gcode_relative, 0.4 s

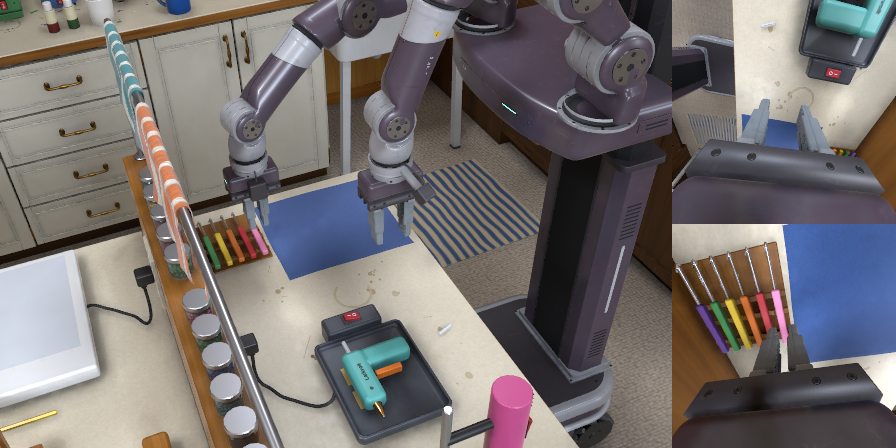R 602 -68 870, 0 0 -100, -100 -2 0, 15. L 429 173 968, -1 0 -100, 100 2 -1, 40. Base. Camera 823 1033 1780, -25 -72 -64, -93 36 -4

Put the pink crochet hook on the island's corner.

T1 G91 G1 X0.5 Y-1.4 Z-24.1
